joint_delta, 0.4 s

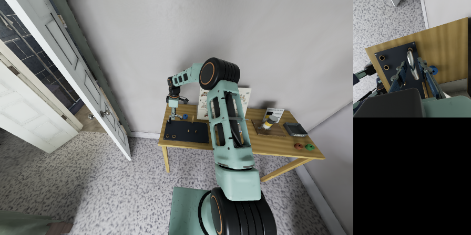R joints -7 56 24 75 -22 52 -56, 595 227 96, 0 4 -100, 100 0 0, 37. Torso joints 301. Base. Camera -2 143 742, 66 7 -75, 10 -99 0

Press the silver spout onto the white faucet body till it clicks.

R499500500499500500501471
